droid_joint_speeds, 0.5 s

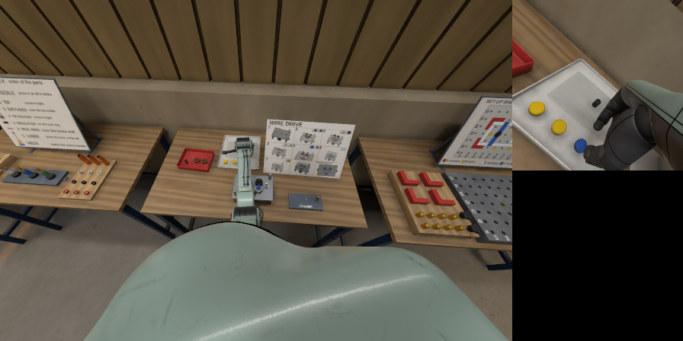R joints 23 26 73 0 -63 1, 711 -244 74, -2 1 -100, 92 -39 -2, 15, tips 19 32 148, 20 81 150, 8 52 90, -14 49 79. Torso joints 720. Base. Head -26 56. Camera 95 -32 888, 50 -25 -83, -44 -90 0

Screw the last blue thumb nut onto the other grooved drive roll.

[0.00, 0.00, -0.02, 0.00, 0.02, 0.00, 0.87, 0.000, 0.000, 0.000, 0.000, 0.000, 0.000, 0.000, 0.000, 0.000, 0.000, 0.000, 0.000, 0.000, 0.000, 0.000, 0.000, 0.00, 0.00]
